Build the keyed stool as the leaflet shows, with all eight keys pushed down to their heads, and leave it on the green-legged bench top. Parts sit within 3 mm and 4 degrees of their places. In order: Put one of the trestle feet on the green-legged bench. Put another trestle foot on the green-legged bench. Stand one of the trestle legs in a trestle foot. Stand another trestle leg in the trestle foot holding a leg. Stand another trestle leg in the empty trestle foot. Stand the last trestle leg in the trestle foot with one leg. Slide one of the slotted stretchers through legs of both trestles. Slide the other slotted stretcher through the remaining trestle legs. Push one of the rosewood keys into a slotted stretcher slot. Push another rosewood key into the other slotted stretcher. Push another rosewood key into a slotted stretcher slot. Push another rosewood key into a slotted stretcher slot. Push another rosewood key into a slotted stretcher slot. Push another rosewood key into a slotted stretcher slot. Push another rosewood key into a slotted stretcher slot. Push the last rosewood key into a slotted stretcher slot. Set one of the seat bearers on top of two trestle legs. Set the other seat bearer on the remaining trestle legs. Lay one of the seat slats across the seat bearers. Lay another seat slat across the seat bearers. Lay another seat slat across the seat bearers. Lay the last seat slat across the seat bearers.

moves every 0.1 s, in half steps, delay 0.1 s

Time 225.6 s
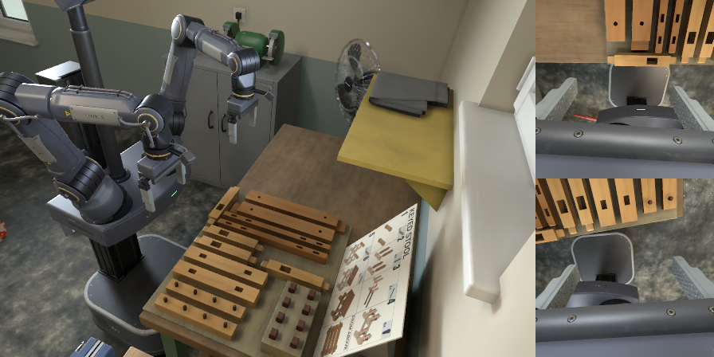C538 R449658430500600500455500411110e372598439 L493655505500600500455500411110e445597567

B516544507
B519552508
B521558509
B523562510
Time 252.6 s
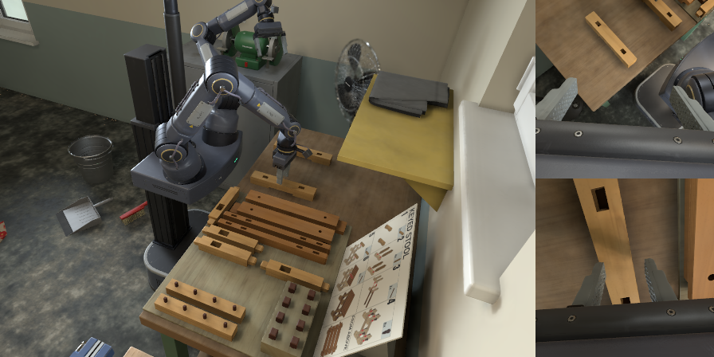C538 R528718524498600498450497413041e475608504 L517641640523579443408500462110e437636680

R479496461491542505500
R480494462491540502500
R480494462491540502500
R478494463491540505500
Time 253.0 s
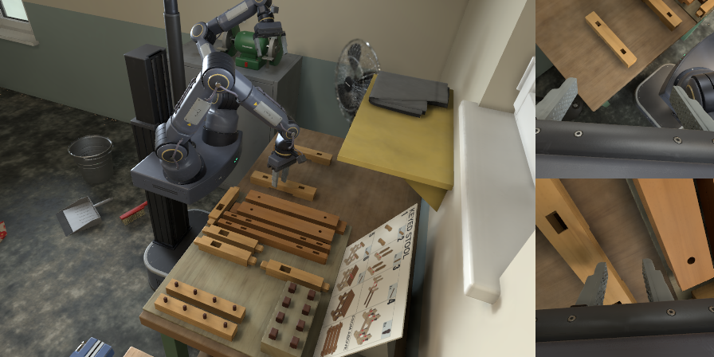C538 R524717516494600492426491434041e472606505 L517641640523579443408500462110e437636680

R478494463491540505500
R478494463493540503500
R477494462493540503500
R479496461491540502500
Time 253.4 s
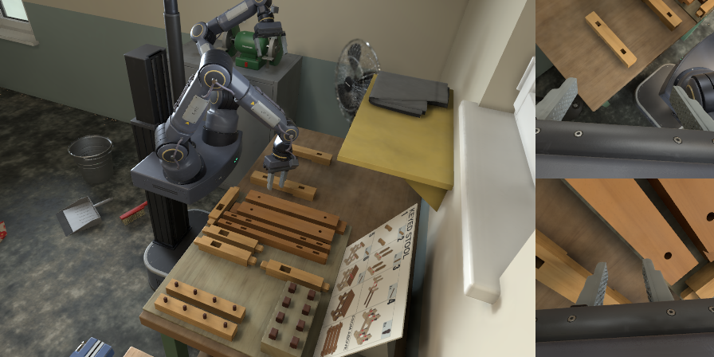C538 R520716509488599489410485459041e470605506 L517641640523579443408500462110e437636680

R480496462490540503500
R478496463491540505500e499500496
R480498465493540503500e498502494
R478498463493540503500e499502496
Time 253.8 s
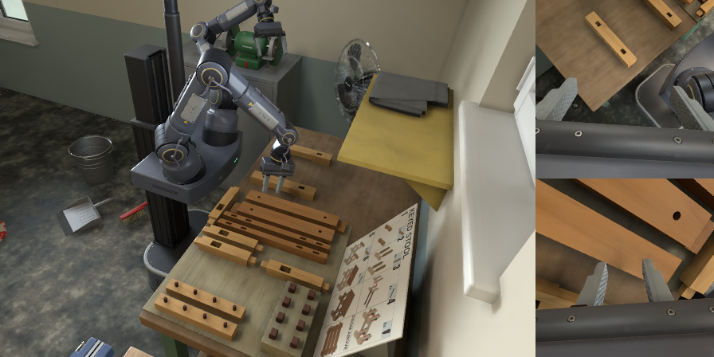C538 R517716502483598487403481483041e470604506 L517641640523579443408500462110e437636680

R478498463491540505500
R478498463490540503500
R478500463491540502500
R480500465493540503500
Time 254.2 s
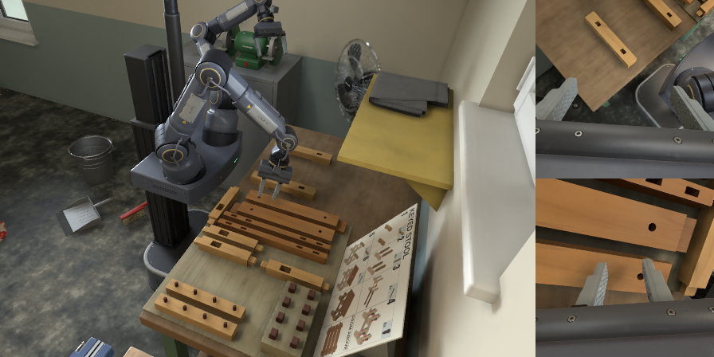C538 R512716494476596487404479516041e470605505 L517641640523579443408500462110e437637679

R478500463493542503500
R480500465493540503500
R480498465493540503500
R480498465490540503500
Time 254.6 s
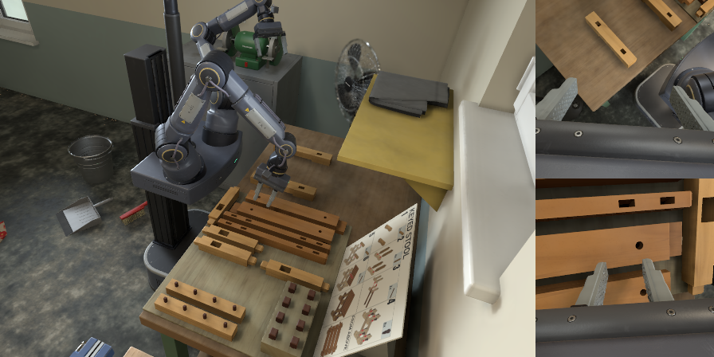C538 R508716487471595490413478544041e471605504 L517641640523579443408500462110e437637679

R480498465490540503500
R478498466493538503500
R480500465493540503500
R480500465493540503500
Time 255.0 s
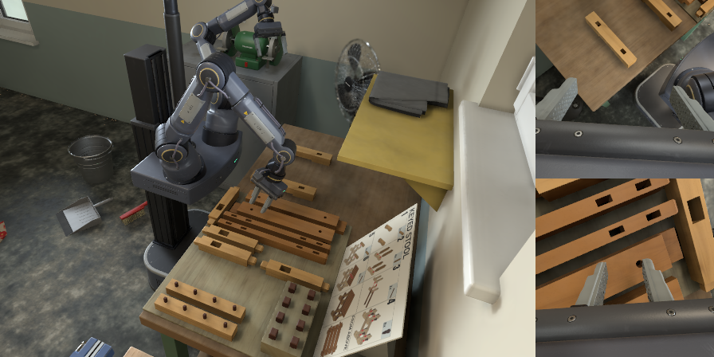C538 R505715481466594492428479566041e471606504 L517641640523579443408500462110e437637679

R480498465491540505500
R478498466491540505500
R481500467490540503500
R481500467491540502500
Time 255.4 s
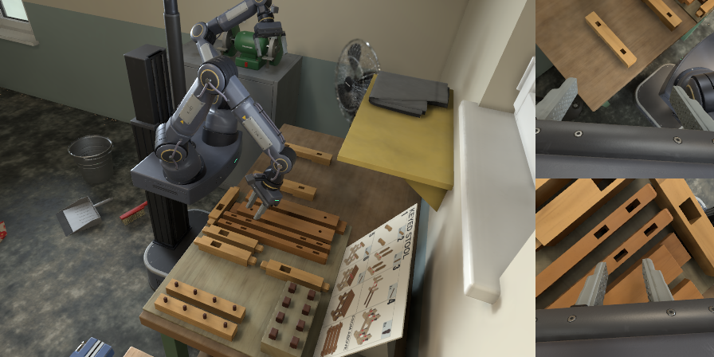C538 R500715473461592498453483586041e473608502 L517641640523579443408500462110e437637679

R480500465491540502500
R480498465493540503500
R481498467493540503500
R481498467493540503500
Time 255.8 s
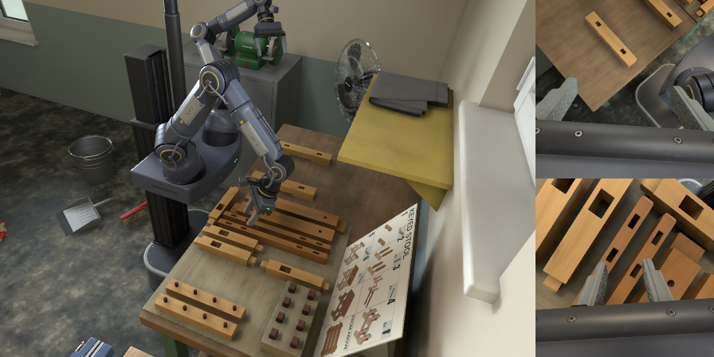C538 R497715467460592503476487596041e474609500 L517641640523579443408500462110e437637679

R481500467490540503500
R481500467491540505500
R479500468493540503500
R481500467491540502500
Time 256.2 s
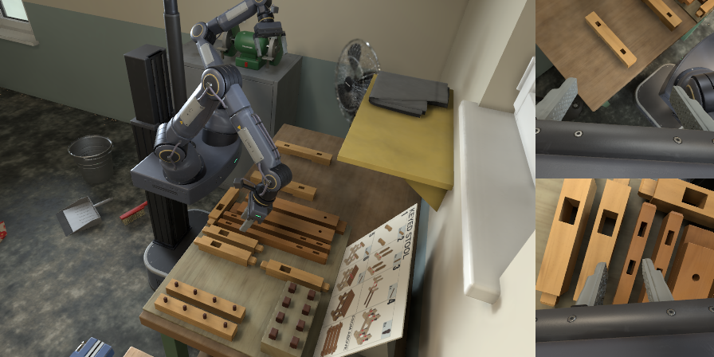C538 R493715460459591510509493599041e477611496 L517641640523579443408500462110e437637679

R482500468491538502500
R484498474493532503500
R488498479494526502500
R493500488498514501500
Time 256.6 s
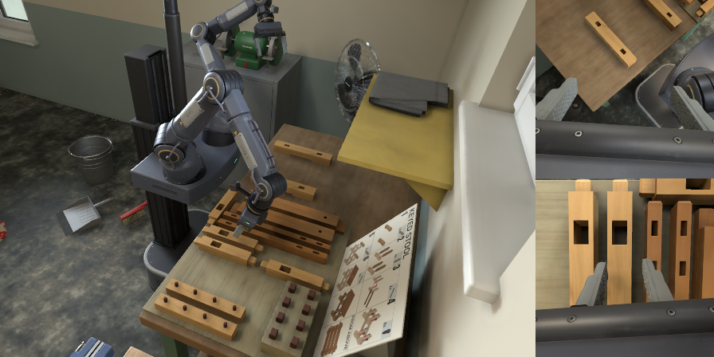C538 R490715454460591515532499595041e477613494 L517641640523579443408500462110e437637679

R496500495500506500500
hold
hold
hold
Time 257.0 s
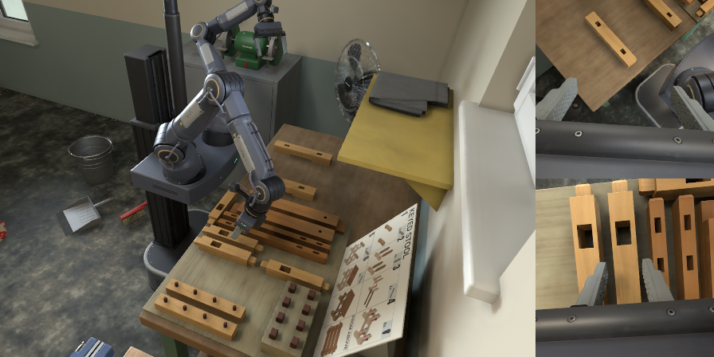C538 R489715453461591516538500592041e478613493 L517641640523579443408500462110e437637679

hold
hold
R498500501
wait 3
R502518499
R504536499
R503544500e520522487
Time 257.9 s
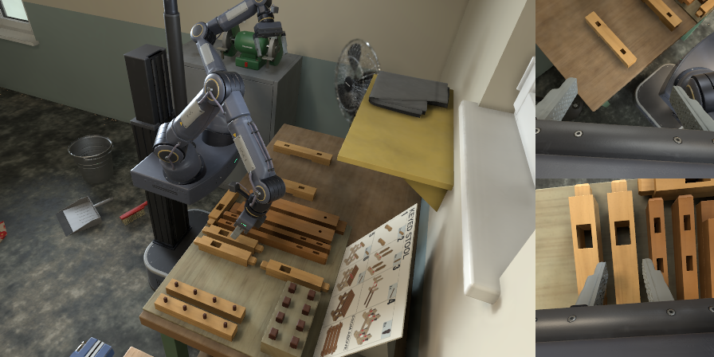C538 R490717453461591516538500593041e480615493 L517641640523579443408500462110e437637679

R501538502e514516489
R500532503e514514492
R500530503e513514494
R498520501
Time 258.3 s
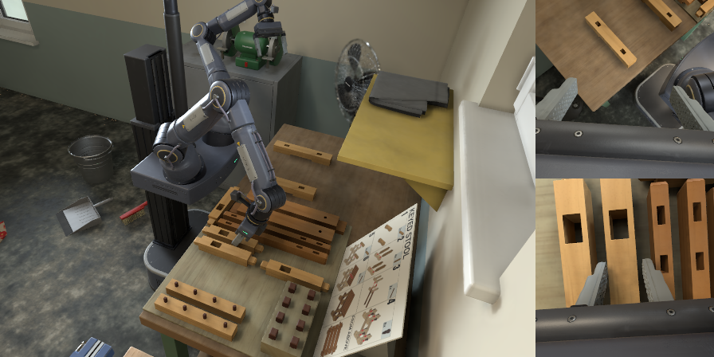C538 R490725453461591516538500593041e483618491 L517641640523579443408500462110e437636680

hold
hold
R499498498500500500460
hold
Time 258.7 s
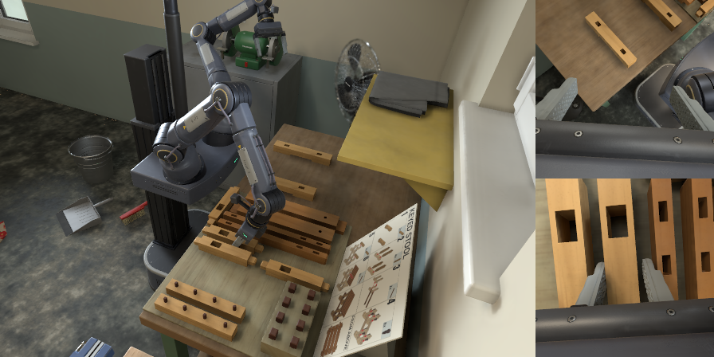C538 R491727453461591516538500592041e483619491 L517641640523579443408500462110e437636679

hold
R498500501
R498500501
hold
hold
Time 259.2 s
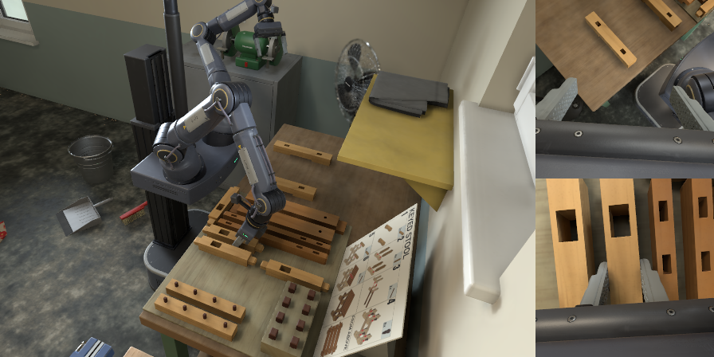C538 R491727453461591516538500593034e483619491 L517641640523579443408500462110e437636679

hold
R497470500
R501440504499498498500
R513422523502494493500
R527428547507488487500
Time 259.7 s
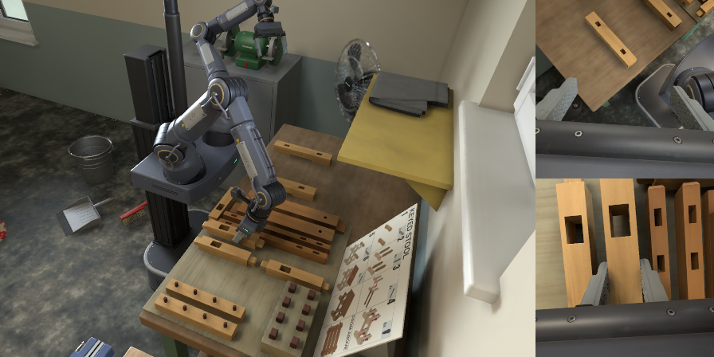C538 R491719454462591515537500593034e481616492 L517641640523579443408500462110e437636679

R545446569511482478500
R556464586512478473500
R561474595512476470500
R561476595512474470500
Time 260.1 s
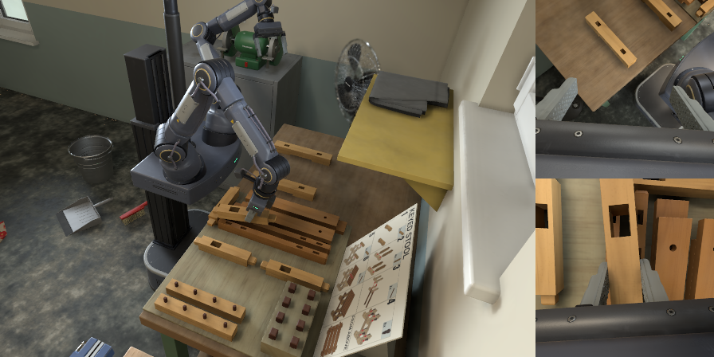C538 R502709471476595518521487597034e468605500 L517641640523579443408500462110e437636679

R562474597515474470500
R561474595515476470500
R559474596515476470500
R560472598513476469500
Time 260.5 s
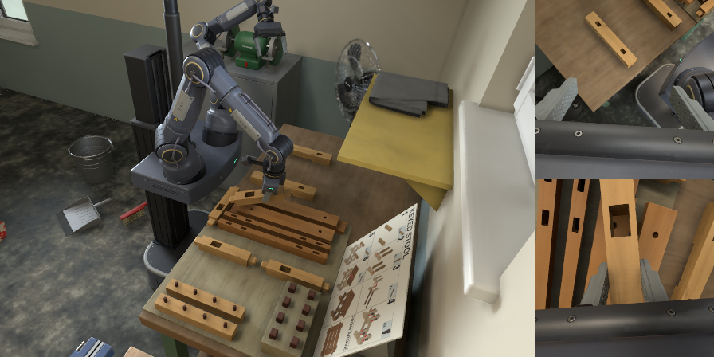C538 R515704491493597524500476597034e462601503 L517641640523579443408500462110e437636679

R559472596512476470500
R561474595512474470500
R561474595513474472500
R559472596515476470500
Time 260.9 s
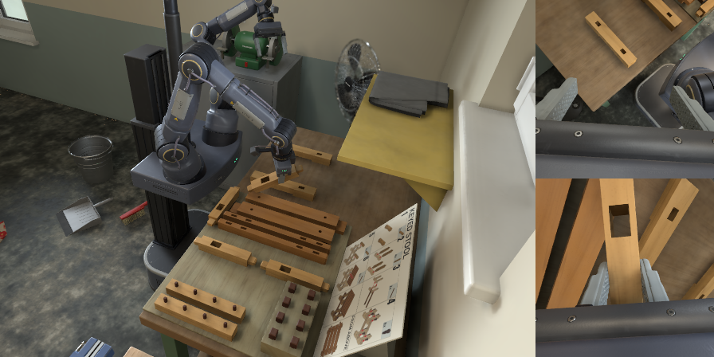C538 R526700508506595531479471593034e459600504 L517641640523579443408500462110e437636679

R558472595515476470500
R559472596513476469500
R562472597513476469500
R563472598513476469500
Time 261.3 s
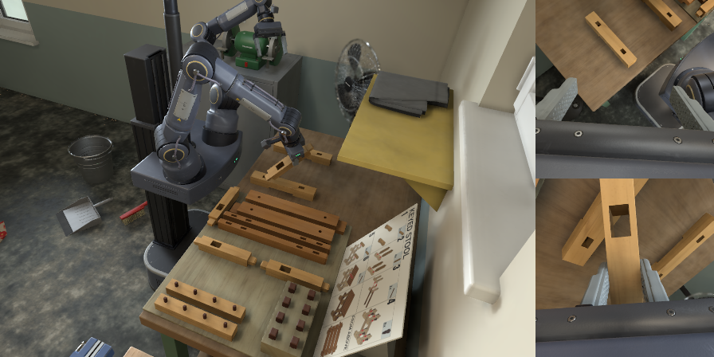C538 R540693531520588543455469584034e462601506 L517641640523579443408500462110e437636679

R562476597513476472500
R563478595513476472500
R560480588513476469500
R552484574513476469500
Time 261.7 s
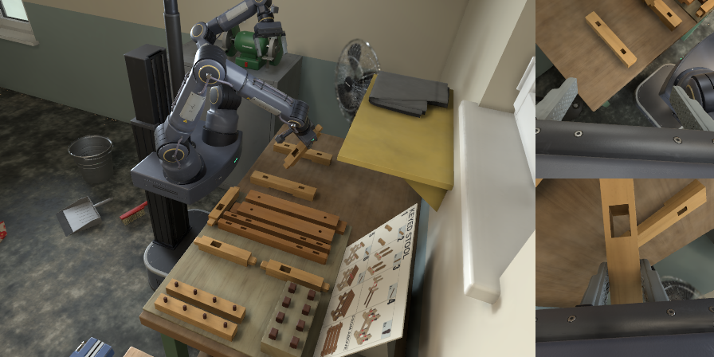C538 R552690549528580553438473573034e467603507 L517641640524579443408500462110e437636679

R543488560513476469500
R536492551515476470500
R531494545515476470500
R529496543513474469500
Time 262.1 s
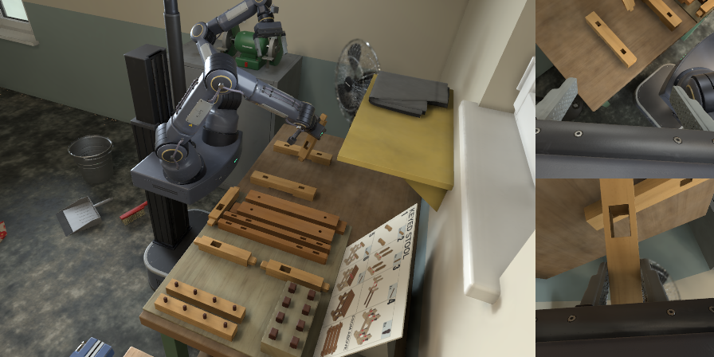C538 R561688563533566567419483557034e477609504 L517641640524579443408500462110e437636679

R528494542512476470500
R527494540513476472500
R522494534511480476500
R514496524509484480500
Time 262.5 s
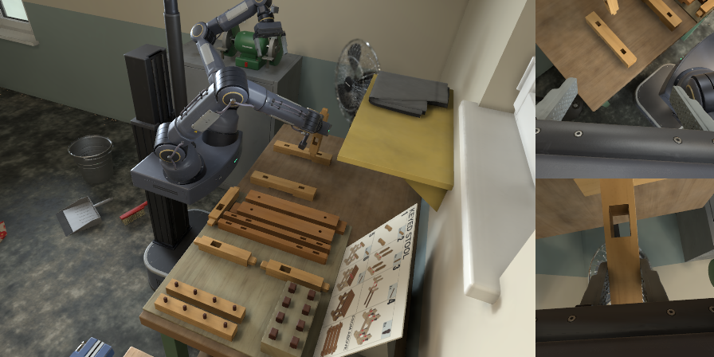C538 R566687570533555577410495543034e483615500 L517641640523579443408500462110e437636679

R506496513
hold
hold
hold
hold
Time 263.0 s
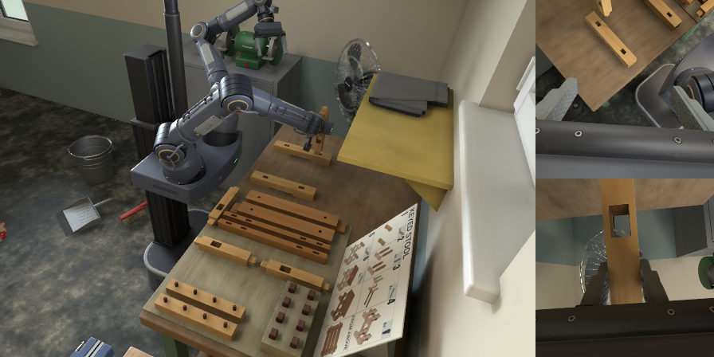C538 R568687573533551580408500538034e486619498 L517641640523579443408500462110e437636679

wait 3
R506500513507500497500
R514502530513498494500
R516512533513498494500
R512516524509500495500
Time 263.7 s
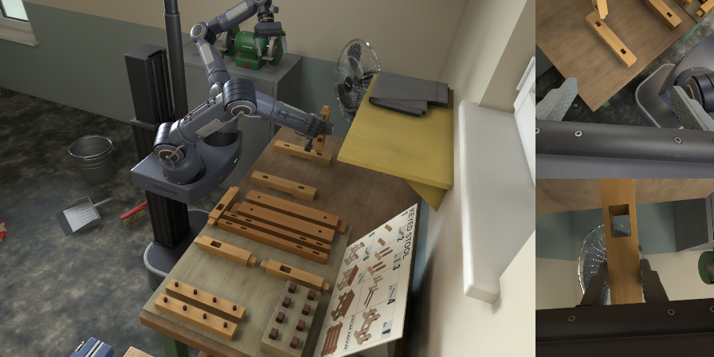C538 R570687577533545583407500537034e489622497 L517641640523579443408500462110e437636679

R504520512
R501520504
R497524500
R498526497
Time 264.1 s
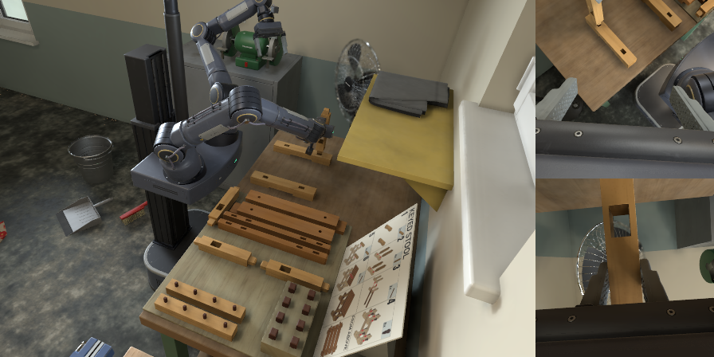C538 R571692580534543584407500538034e493627496 L517641640523579443408500462110e437636679

R498528497
R497528500
R497516500
R497504500
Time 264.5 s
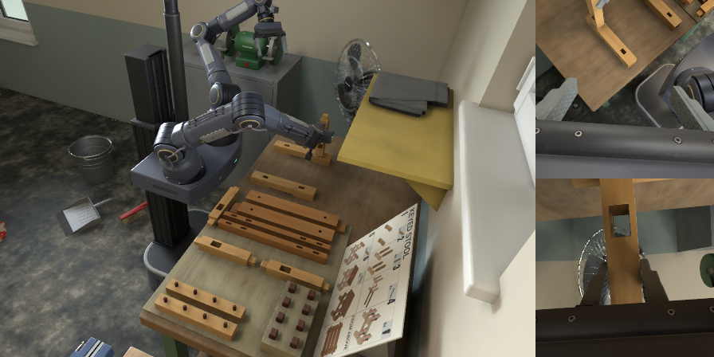C538 R571698580534542584407500538034e496631495 L517641640523579443408500462110e437636679

hold
hold
R496500498500500500510
hold
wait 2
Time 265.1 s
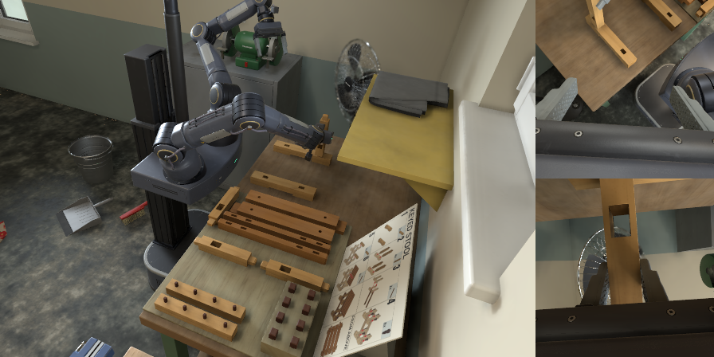C538 R571698580534542584407500538034e496631495 L517641640523579443408500462110e437636679

hold
hold
R494492489
R486482470
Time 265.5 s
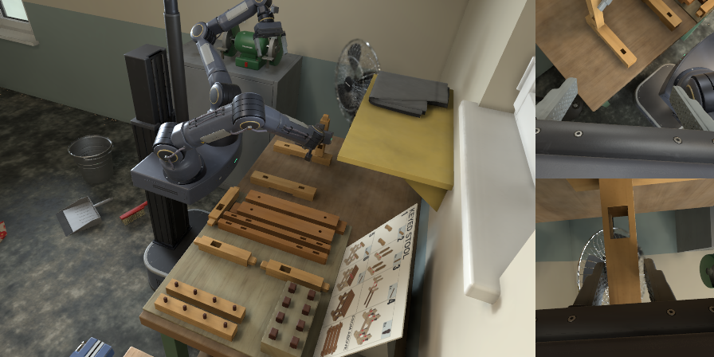C538 R571698579534543584407500538044e495631494 L517641640523579443408500462110e437636679

R482476455
R481476454
R484482467
R489490483
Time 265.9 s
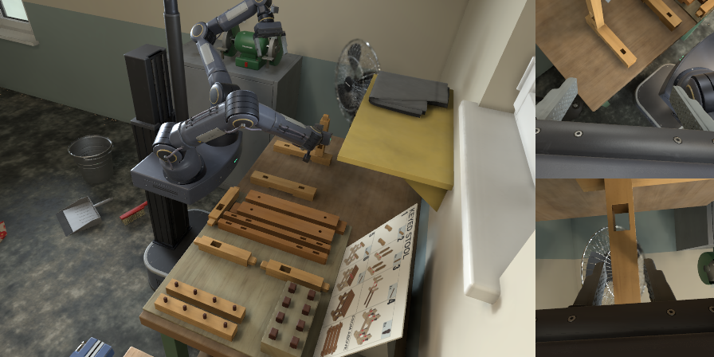C538 R568694571534543584408500538044e491627491 L517641640523579443408500462110e437636679

hold
hold
hold
R483498473498508507503
R466500445496516514500
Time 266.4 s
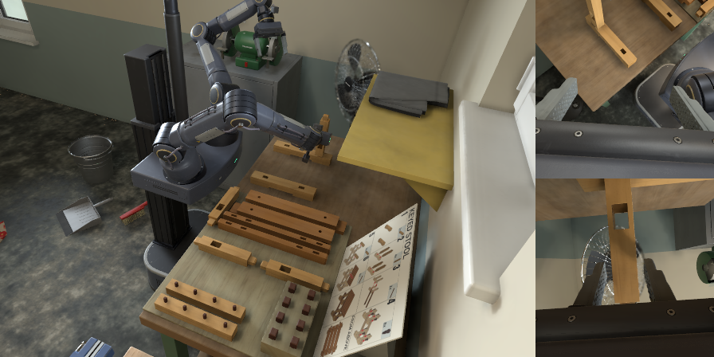C538 R567694570534543584408500538044e488625489 L517641640523579443408500462110e437637679

R449500418492524519500
R442502408490526523500
R440502399490528523500
R439504398489528524500
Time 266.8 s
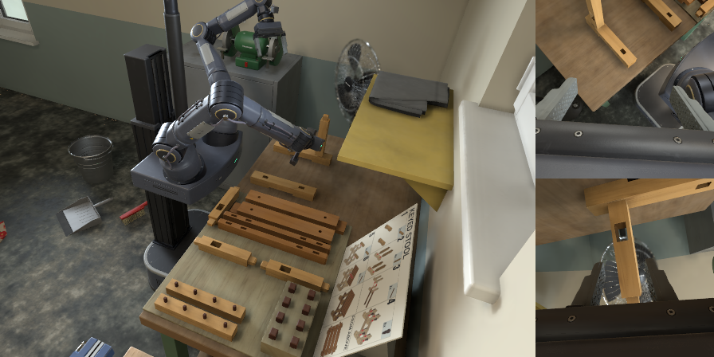C538 R558694553541552575416490554047e474614485 L517641640523579443408500462110e437636680

R441506394489528524500
R446504394489528524500
R455504393489528524500
R461504390489528524500
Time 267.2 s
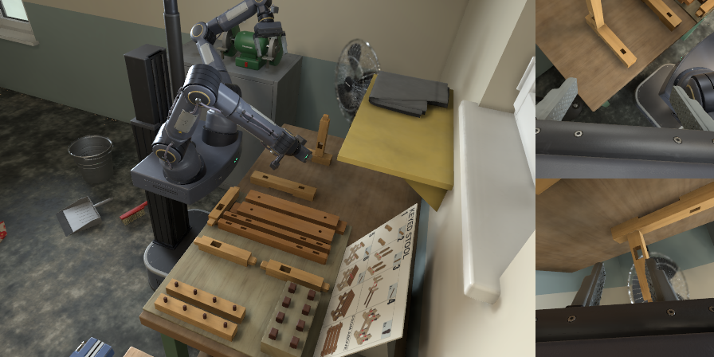C538 R547695534545563563429482569047e462607486 L517641640523579443408500462110e437636680

R468506387490530526500
R476506381488530527500
R482510378488530527500
R486514380489528524500
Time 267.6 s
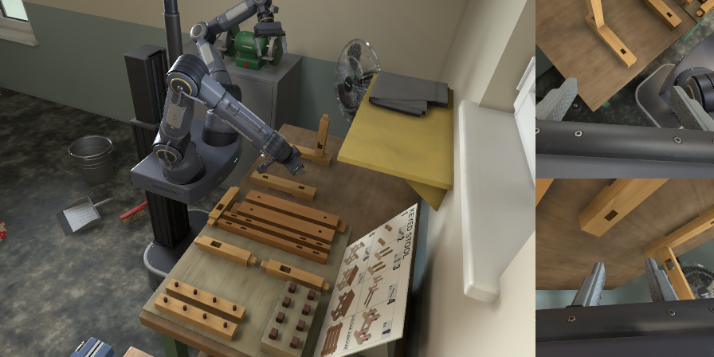C538 R540696509544577547452476584047e454603488 L517641640523579443408500462110e437636679

R491520379489530524500
R495522381489530524500
R499526380487530526500
R499528380487530526500
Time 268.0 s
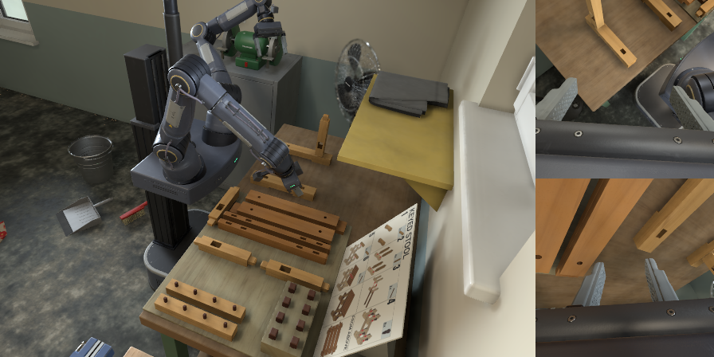C538 R539700488539585534472476593047e456603489 L517641640524579443408500462110e437637679

R500528385489528524500
R498528382489530524500
R499528383489530524500
R498528382489530524500e558546479
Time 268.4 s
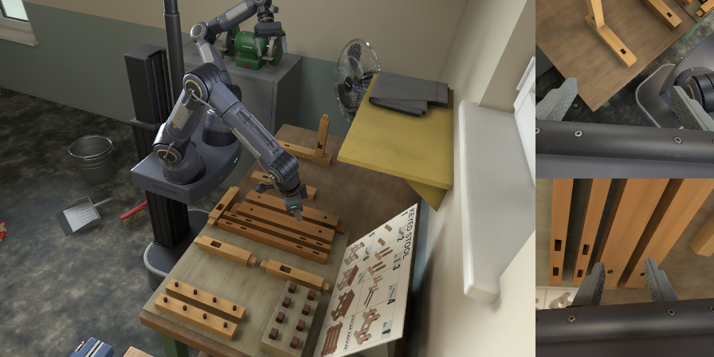C538 R539706460527595518499481598047e470610487 L517641640524579443408500462110e437637680

R498528382489528524500
R497526384489528524500
R497526387489530524500
R497526390489528522500
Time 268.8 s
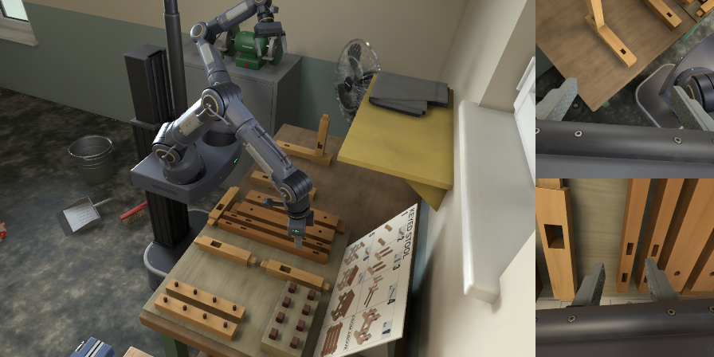C538 R539712437512599507521490597047e482623481 L517641640524579443408500462110e437637679

R495522404491524520500
R498514430493518513500
R498506463495510507500
R497502487
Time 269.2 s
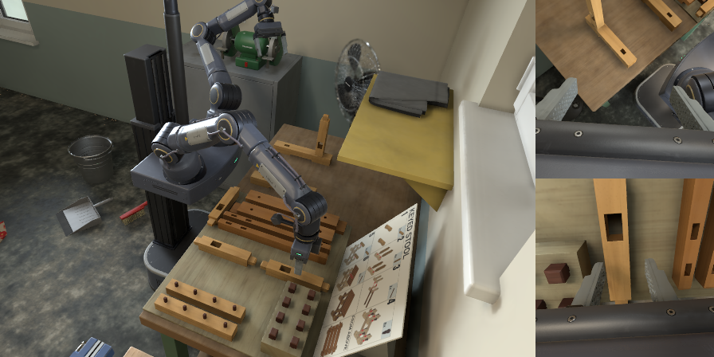C538 R538716420501600501536499593047e488635476 L517641640523579443408500462110e437637679

hold
hold
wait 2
R500498500
hold
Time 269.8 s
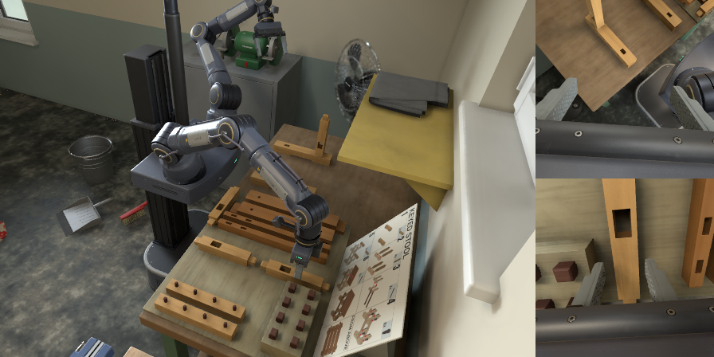C538 R538716418500600500538500593047e489636475 L517641640523579443408500462110e437637680

R500498500
hold
R498498501
hold
R500512500
R503534500
R503552500
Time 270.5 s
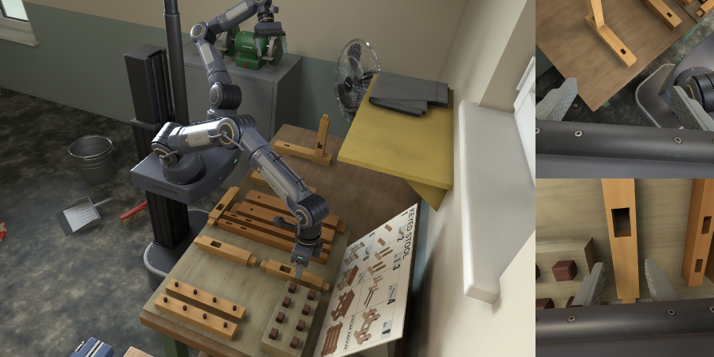C538 R539717418500600500538500593047e489637475 L517641640523579443408500462110e437637680

R498556501
R497542500500502500500
hold
hold
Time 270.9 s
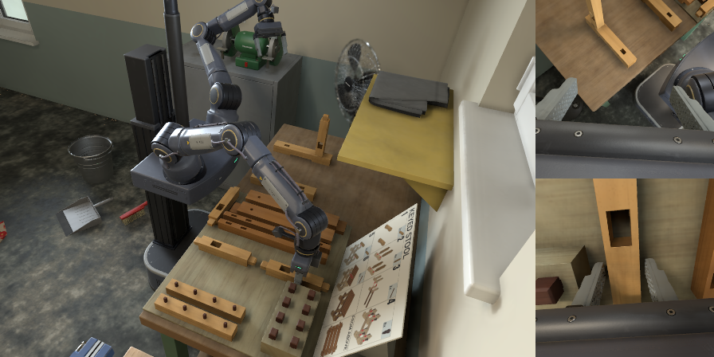C538 R539728418500600500538500592047e491642474 L517641640523579443408500462110e437637680

R498498501
R498500501500500500460
R498500501500500500460
R498498501500500500460
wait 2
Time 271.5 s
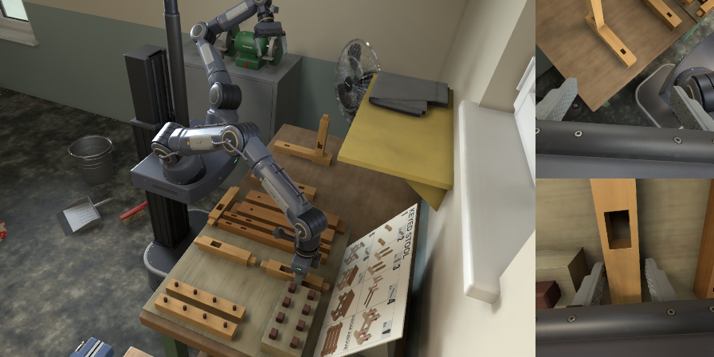C538 R539728419500600500538500592047e491642474 L517641640523579443408500462110e437637680

hold
R499500498500500500461
hold
hold
